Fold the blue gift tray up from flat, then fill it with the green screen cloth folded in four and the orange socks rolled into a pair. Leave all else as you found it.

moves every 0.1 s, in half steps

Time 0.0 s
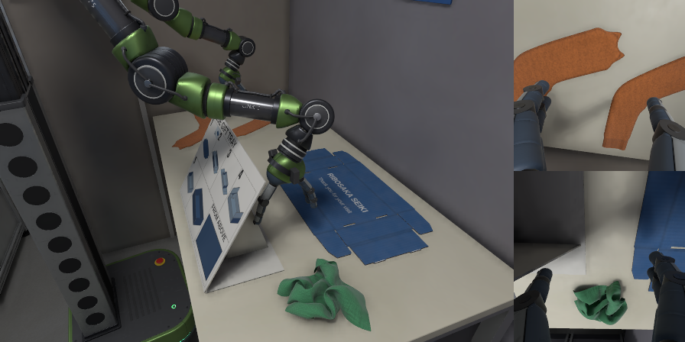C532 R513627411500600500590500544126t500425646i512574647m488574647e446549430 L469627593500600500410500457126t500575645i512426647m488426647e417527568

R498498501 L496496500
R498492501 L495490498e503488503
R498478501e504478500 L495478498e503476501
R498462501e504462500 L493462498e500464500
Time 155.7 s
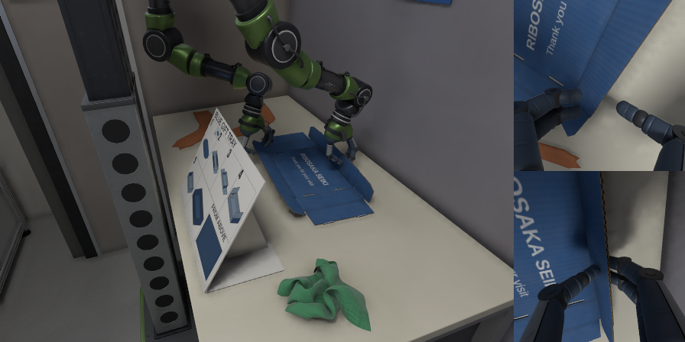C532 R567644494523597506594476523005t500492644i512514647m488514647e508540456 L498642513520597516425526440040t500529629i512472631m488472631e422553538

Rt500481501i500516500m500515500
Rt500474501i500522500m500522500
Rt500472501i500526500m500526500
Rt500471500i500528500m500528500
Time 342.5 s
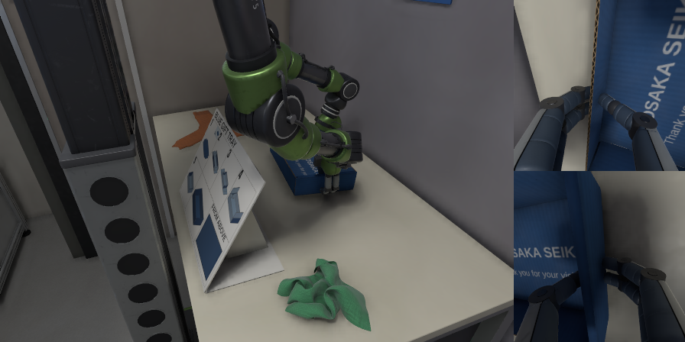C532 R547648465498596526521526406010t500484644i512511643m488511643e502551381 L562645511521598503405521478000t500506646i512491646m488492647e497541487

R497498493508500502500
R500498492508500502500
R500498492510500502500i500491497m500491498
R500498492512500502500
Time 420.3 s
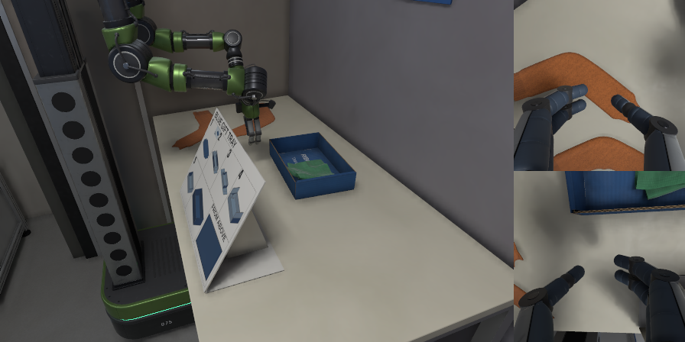C532 R491629515500599511528510405040t500471645i512528646m488528647e412554486 L488623590531595508480515403032t500525644i512476646m488475646e389553593

R484488544496490499500 L501496541516548503500
R487488542496490499500 L501496541516548503500m500499500
R487490542496490499500 L503496544518548504500t500501500
R487490542496490499500 L503496544518548502500
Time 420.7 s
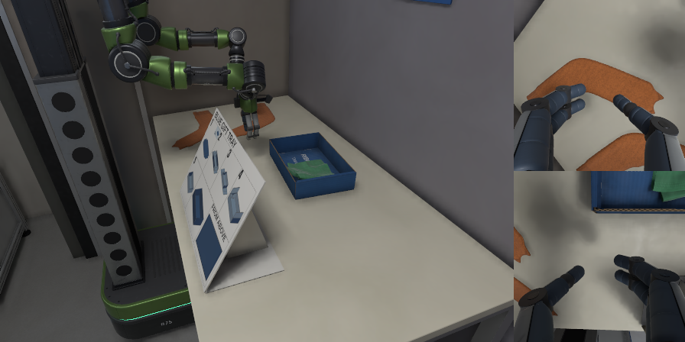C532 R489627522500600508534508406040t500471645i512528646m488528647e412554486 L488622598532594508454524415037t500527645i512474647m488473647e394552594

R486488544496490499500 L503496542518548502500
R484488544496490499500 L501496541518548502500
R484488544496490499500 L501498541518546502500
R484490544496490499500 L501496543518546502500
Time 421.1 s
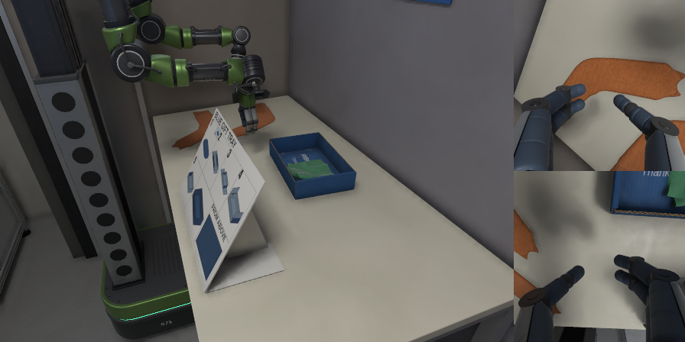C532 R487625528500600506538505408040t500471645i512528646m488528647e412554487 L489622603534594509436530429038t500528645i512474647m488473647e398551595

R487490542496490499500 L503496542518546502500
R487490542496490499500 L501496541518548504500
R487488542496490501500 L501498541518548504500
R486488544496490501500 L501496541518548504500
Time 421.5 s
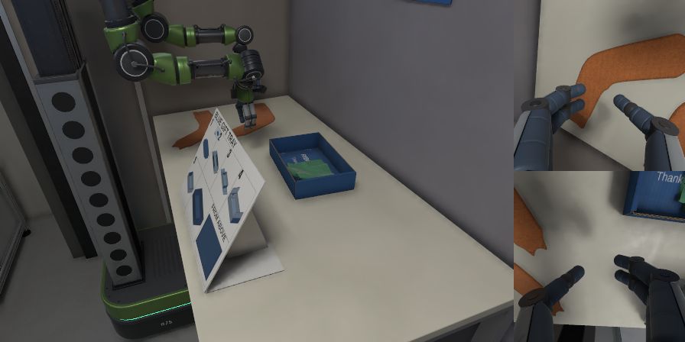C532 R485624535500600503543503410040t500471645i512528646m488528647e413554488 L490622610535593509420535451038t500528645i512474647m488473647e401550596

R486488544498490500500 L501496541518548502500
R484490544498490500500 L501496543518546502500
R485492542496490499500 L501496543518546502500
R485494542496490499500 L503496542516546503500
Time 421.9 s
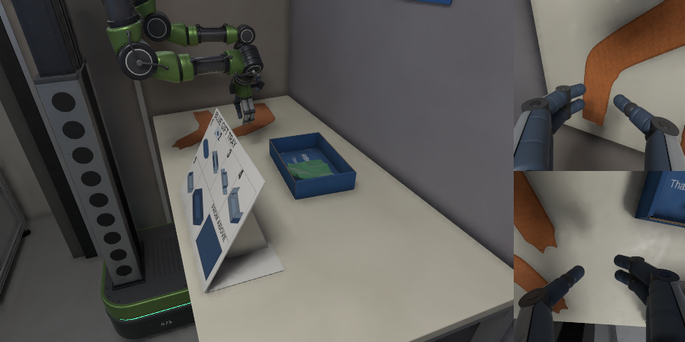C532 R483622543500600501549501413040t500471645i512528646m488528647e415554490 L490621617536593508409537479038t500528645i512474647m488473647e403549597

R485494542498490500500 L503498542513548505500
R484496544500490500500 L503498542511548506500
R486496544500492500500 L501500541510548508500
R484496544500492500500 L499500541508548510500
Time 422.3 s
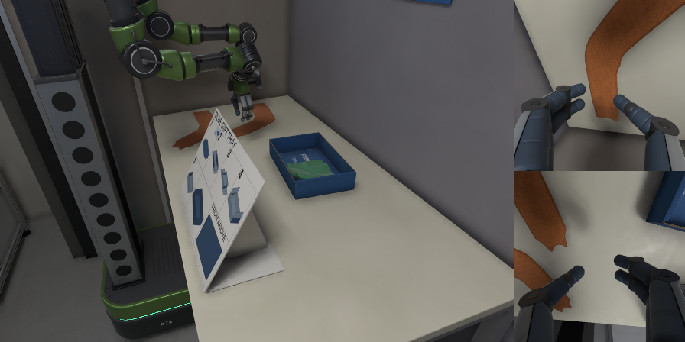C532 R481622548500600500553500415040t500471645i512528646m488528647e417553491 L491621623536593505407536503038t500528645i512474647m488473647e405548599

R485498542500492500500 L499500541508548512500
R483498541502490500500 L501500541508548512500
R482498543502490500500 L499500541507550514500
R484498544502490500500 L501500541508550512500
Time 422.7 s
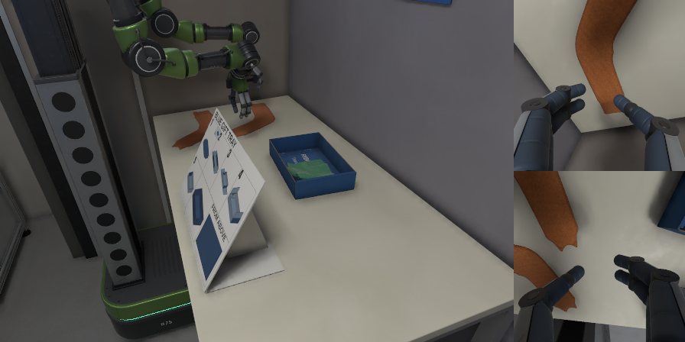C532 R479622556500600500557500418040t500471645i512528646m488528647e418553494 L491621630530595500409529531038t500528645i512474647m488473647e409546601

R484498544500490500500 L499500541508548512500
R485500542500490500500 L501500541508548512500
R485498542500490500500 L501500541508548512500
R485498542500492500500 L501500541508548512500
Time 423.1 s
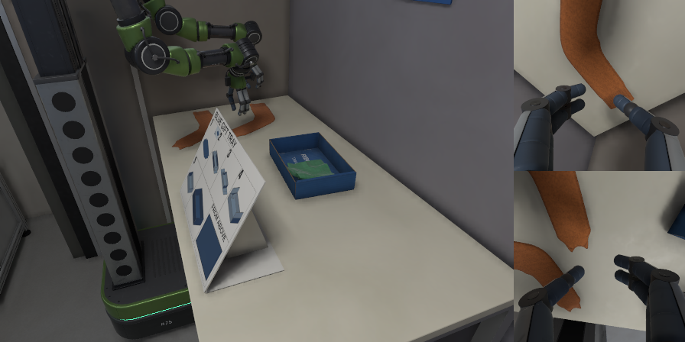C532 R477622562500600500561500421040t500471645i512528646m488528647e421552497 L492622636524597497418522552038t500528645i512474647m488473647e413544603

R483498541500492500500 L502500539508548512500
R485498542502492500500 L502500539508548512500
R484498544502490500500 L500500539508548512500
R485500542502490500500 L502498539508550512500
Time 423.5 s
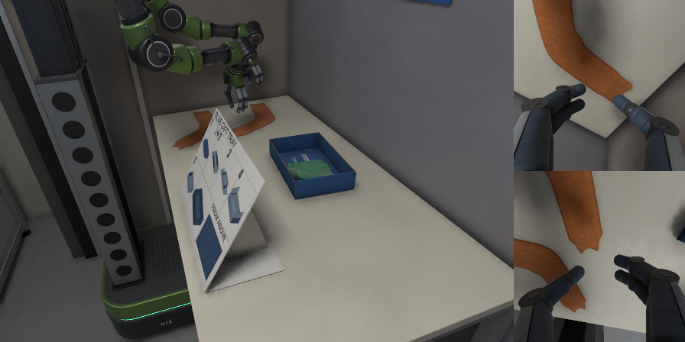C532 R475622570499600500565500424040t500471645i512528646m488528647e423552500 L492622643515599495435514575038t500528645i512474647m488473647e416542605

R482498543500490500500 L502500539508550512500
R485498542500490500500 L502500539508548512500
R485498542500490500500 L502500539508548512500
R485498540500492500500 L500500539508548512500
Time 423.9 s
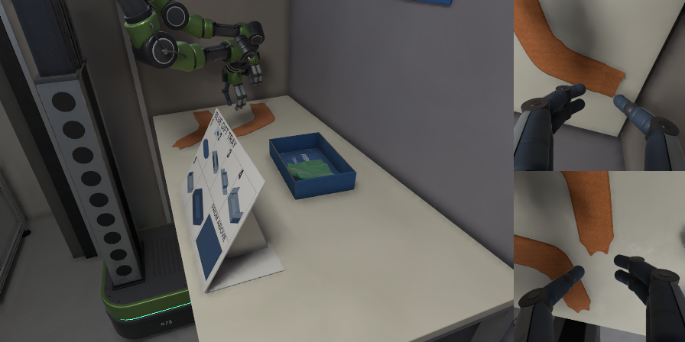C532 R473622577499600500569500428040t500471645i512528646m488528647e425550504 L492623649508600495456507590038t500528645i512474647m488473647e418541607

R485498540500492500500 L501500535508546512500
R487498532500494500500 L500500529506536510500
R491498523 L500498520505526505500
R494498511 L499498512503516503500
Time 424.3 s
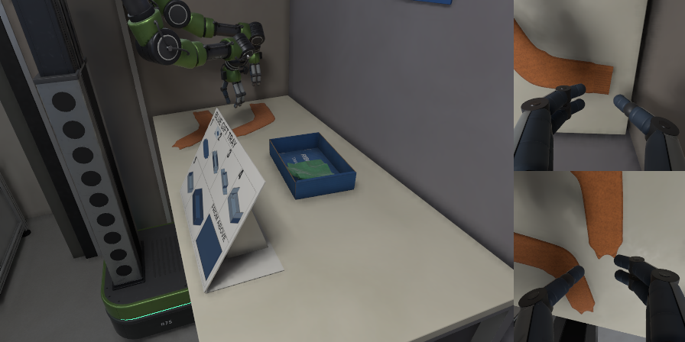C532 R471622582499600499572500430040t500471645i512528646m488528647e426549507 L493623655501600498476503597038t500528645i512474647m488473647e419539609

R495500503502498500500
hold
hold
hold
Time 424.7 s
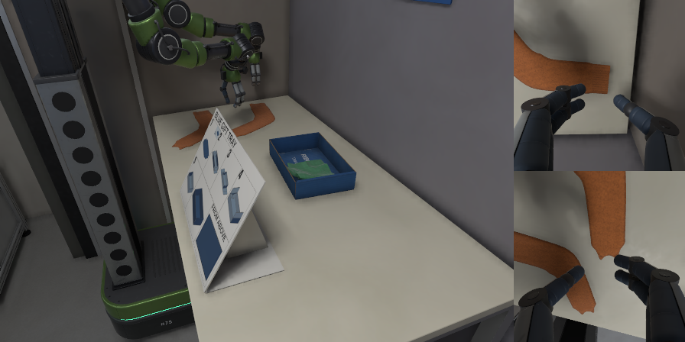C532 R471622583499600500572501431040t500471645i512528646m488528647e427549508 L493623656500600498480502598038t500528645i512474647m488473647e419539609

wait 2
R498498498 L497498495
R499498496
L497496493
L499496496
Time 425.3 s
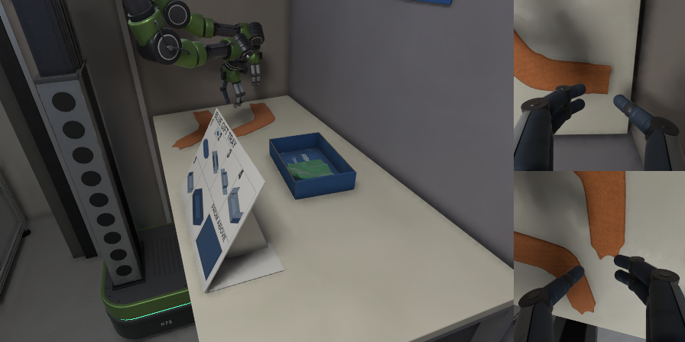C532 R471622583499600500572501431040t500471645i512528646m488528647e426549508 L493623655501600498480502598038t500528645i512474647m488473647e419540609

hold
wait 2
R498508498e502508502 L498506500e503506503
R498522498e502522502 L498522498e503520503
R498542498e502540502 L498542498e505536503
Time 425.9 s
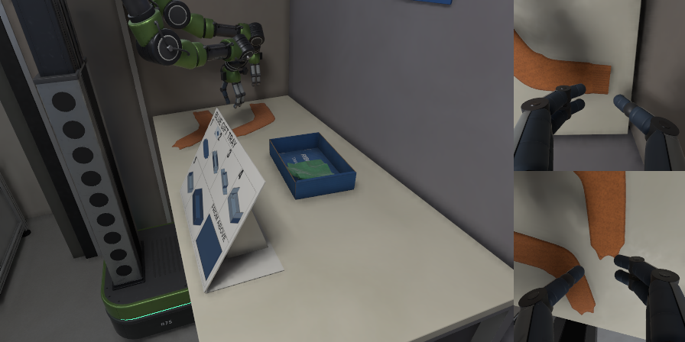C532 R471623583499600500572501431040t500471645i512528646m488528647e426550508 L493624655501600498480502598038t500528645i512474647m488473647e419541609

R498558498e503550503 L498558498e507546504
R498566500e503554505 L498566498e509550504
R498562500e503556503 L498562500e507552504
R498560500e503556503 L498558500e505554503
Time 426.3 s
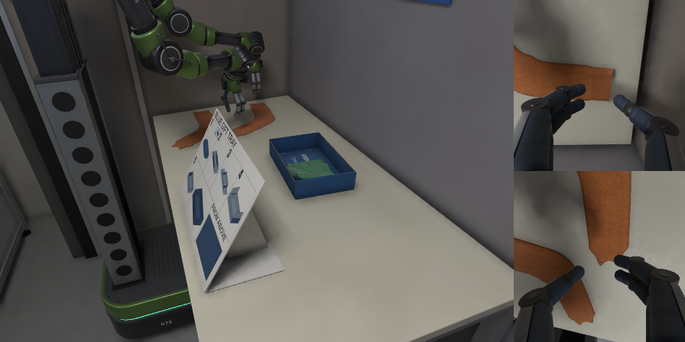C532 R471632583499600500572501431040t500471645i512528646m488528647e427558508 L493634655500600498480502598038t500528645i512474647m488473647e420548609

R498556498e502558502 L498554500e503556503
R498558498e502558502 L497556497e503556503
R498554498e502558502 L497554497e504556501
R500546498e502558500 L498546498e500558500
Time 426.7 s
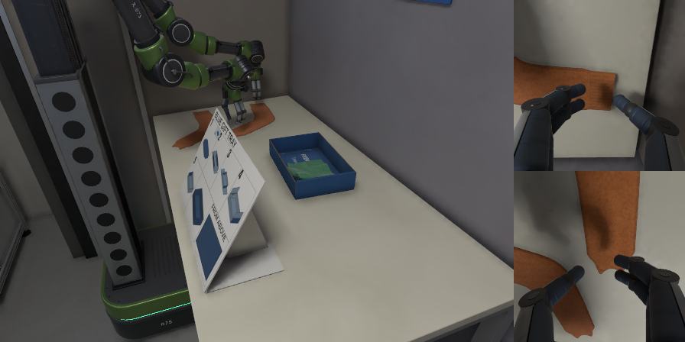C532 R471640583499600500572501431040t500471645i512528646m488528647e427567508 L493641655500600498480502598038t500528645i512474647m488473647e420557609

R500530498e500544500 L498530498e498546500
hold
hold
hold
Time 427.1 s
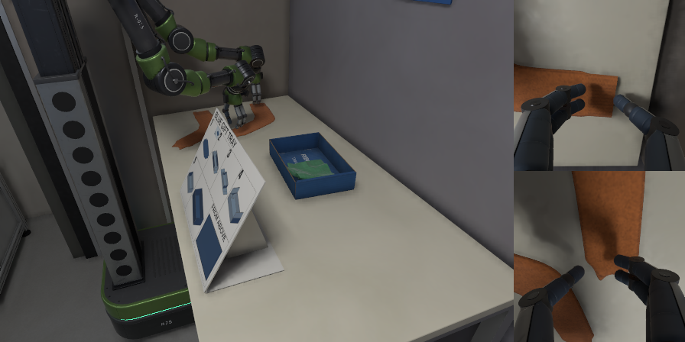C532 R471645583499600500572501431040t500471645i512528646m488528647e426573508 L493647655501600498480502598038t500528645i512474647m488473647e419564608

hold
hold
hold
R500500500
R502504498 L500500498
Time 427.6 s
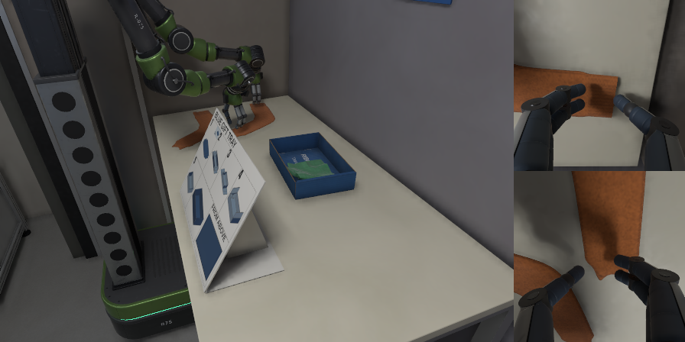C532 R471645583499600500572501431040t500471645i512528646m488528647e427573508 L493647655501600498480502598038t500528645i512474647m488473647e419563609

R505508497 L501504496
R509514498 L502508492
R513516497 L502510492
R513518497 L502510492
